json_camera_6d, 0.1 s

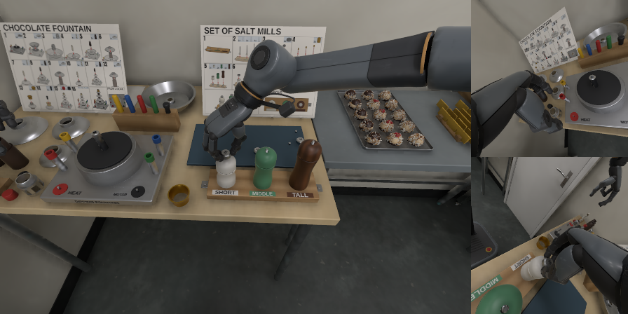R -24 -10 539, 0 66 75, -94 26 -22, 17, tips 17 29 123, 25 63 124, 6 62 125, -14 43 57. L -444 -43 421, -1 66 75, 47 67 -58, 60, tips 16 -8 124, 27 -85 125, 6 -85 125, -13 -40 66. Base. Head 0 49. Camera 1394, 0 -66 -75
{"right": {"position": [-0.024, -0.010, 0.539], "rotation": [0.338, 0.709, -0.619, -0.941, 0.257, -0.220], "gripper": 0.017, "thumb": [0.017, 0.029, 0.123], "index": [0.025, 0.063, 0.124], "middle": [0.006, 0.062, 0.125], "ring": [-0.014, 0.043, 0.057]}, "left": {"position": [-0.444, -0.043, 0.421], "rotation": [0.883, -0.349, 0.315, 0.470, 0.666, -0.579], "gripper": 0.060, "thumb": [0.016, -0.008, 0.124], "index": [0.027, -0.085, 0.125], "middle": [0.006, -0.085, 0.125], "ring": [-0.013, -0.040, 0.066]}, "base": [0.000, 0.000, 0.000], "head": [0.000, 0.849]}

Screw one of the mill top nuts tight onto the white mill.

{"right": {"position": [-0.024, -0.010, 0.537], "rotation": [-0.121, 0.748, -0.653, -0.993, -0.093, 0.077], "gripper": 0.002, "thumb": [0.019, 0.041, 0.120], "index": [0.025, 0.057, 0.123], "middle": [0.006, 0.055, 0.123], "ring": [-0.013, 0.042, 0.057]}, "left": {"position": [-0.445, -0.043, 0.421], "rotation": [0.882, -0.349, 0.315, 0.470, 0.666, -0.579], "gripper": 0.060, "thumb": [0.016, -0.008, 0.124], "index": [0.027, -0.085, 0.125], "middle": [0.006, -0.085, 0.125], "ring": [-0.013, -0.040, 0.067]}, "base": [0.000, 0.000, 0.000], "head": [-0.001, 0.849]}
